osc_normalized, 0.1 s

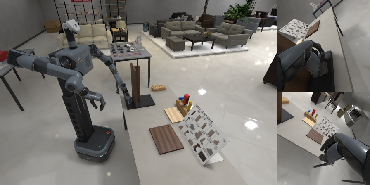R 470 -410 1201, 2 -1 -100, 90 43 1, 12, tips 17 32 124, 25 61 125, 6 61 125, -14 62 121. L 447 180 760, 7 -7 -100, -77 63 -10, 7, tips 18 -30 108, 25 -62 108, 6 -44 75, -13 -40 67. Base. Camera 929 -1043 1799, -23 80 -56, 96 26 -1

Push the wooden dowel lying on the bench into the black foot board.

[0.000, 0.000, 0.000, 0.000, 0.000, 0.000, 0.74, 0.000, 0.000, 0.000, 0.000, 0.000, 0.000, 0.000, 0.000, 0.000, 0.000, 0.000, 0.000, -0.001, -0.001, -0.027, 0.000, 0.000, 0.000, 0.85, 0.000, 0.000, 0.000, 0.000, 0.000, 0.000, 0.000, 0.000, 0.000, 0.000, 0.000, 0.000, 0.000, 0.000, 0.000]
